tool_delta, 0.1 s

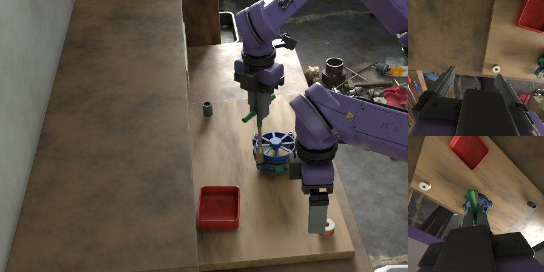R 65 767 1050, 0 100 1, -77 -1 64, 11. L 140 776 764, 0 100 0, 2 0 100, 94. Base. Camera 982, -5 62 78, 100 7 0

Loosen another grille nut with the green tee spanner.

R501500500501500432489 L500500500 B500500500
